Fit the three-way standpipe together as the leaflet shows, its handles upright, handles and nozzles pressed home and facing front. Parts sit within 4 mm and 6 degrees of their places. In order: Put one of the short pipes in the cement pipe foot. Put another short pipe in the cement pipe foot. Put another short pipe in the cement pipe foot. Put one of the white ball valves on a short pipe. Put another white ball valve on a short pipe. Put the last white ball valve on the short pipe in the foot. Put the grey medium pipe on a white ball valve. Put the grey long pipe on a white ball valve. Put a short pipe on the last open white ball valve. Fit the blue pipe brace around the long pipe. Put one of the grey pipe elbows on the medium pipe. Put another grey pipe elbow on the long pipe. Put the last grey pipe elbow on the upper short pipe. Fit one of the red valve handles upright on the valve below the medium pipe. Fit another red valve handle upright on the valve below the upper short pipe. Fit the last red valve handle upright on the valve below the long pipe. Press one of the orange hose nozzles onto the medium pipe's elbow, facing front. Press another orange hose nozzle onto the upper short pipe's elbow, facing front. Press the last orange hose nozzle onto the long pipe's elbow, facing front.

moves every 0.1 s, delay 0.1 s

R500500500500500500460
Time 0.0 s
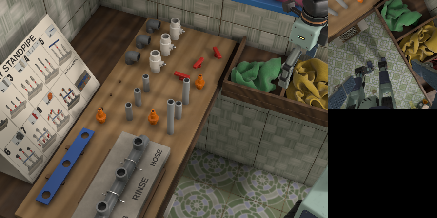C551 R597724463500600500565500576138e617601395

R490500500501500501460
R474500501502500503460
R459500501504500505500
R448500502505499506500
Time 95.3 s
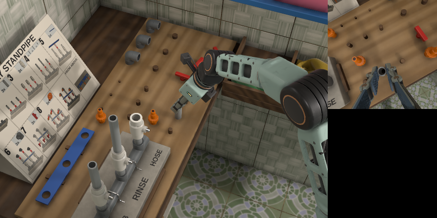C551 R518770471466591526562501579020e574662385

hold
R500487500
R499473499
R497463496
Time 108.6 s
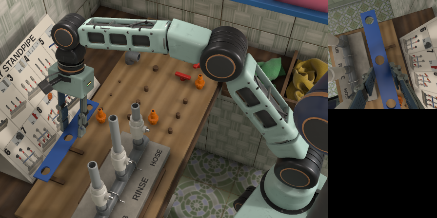C551 R447737430490597477408500540039e539668422

R519452493
R520453493
R520454493
R521455492
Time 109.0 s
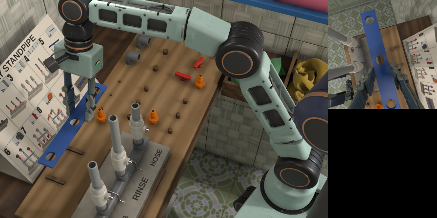C551 R455716426490597477408500540039e546662419

R523456492
R527458490
R532464488
R537481486
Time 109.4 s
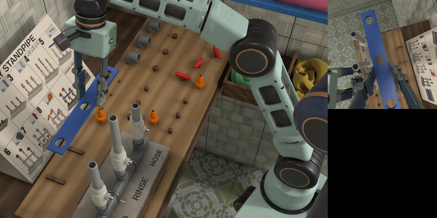C551 R465697423490597477408500540039e552658416

R536498486
R524510490
R511515495
R503511499
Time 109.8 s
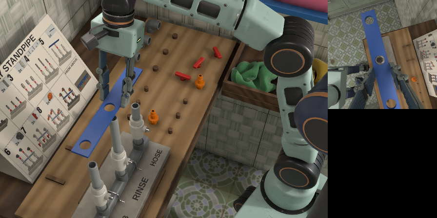C551 R479694417489597477408500540039e567652410

hold
R500500500
hold
hold
hold
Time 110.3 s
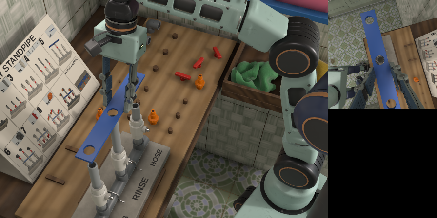C551 R480697416490597476408500540039e568652409

R500504500
R499509500500500501500
R499510500
R500508500
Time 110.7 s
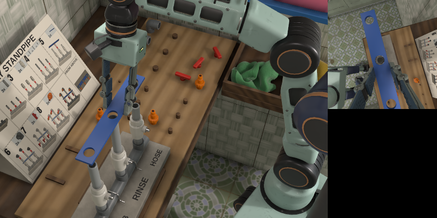C551 R480700416489597476408500540039e569651409

R500507500
R500507500
R500509500
R500510501
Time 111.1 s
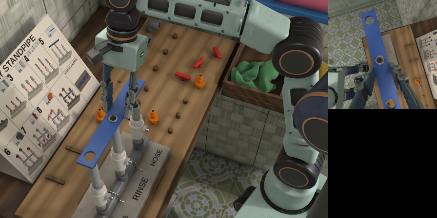C551 R480703416489597476408500540039e570651408

R500511501
R500510501
R500506500
hold
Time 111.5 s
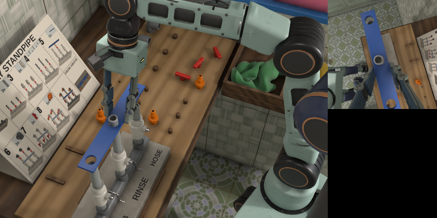C551 R480708417489597476408500540039e571651408

hold
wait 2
R501503500
R501506500
R500508500
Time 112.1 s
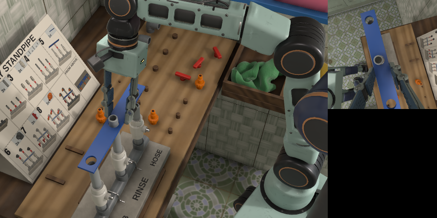C551 R480708416489597476408500540039e571651408

R500508500
R500508500
R500507500
R500508500
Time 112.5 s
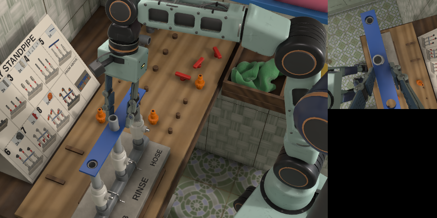C551 R480712416489597476408500540039e571651408

R500510499
R500511499
R500510500
R500506500
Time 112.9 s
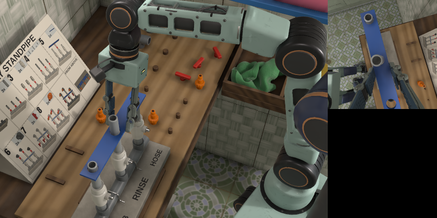C551 R480716416489597476408500540039e571651408

hold
R500500500
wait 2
R500504500500500499500
R500507500
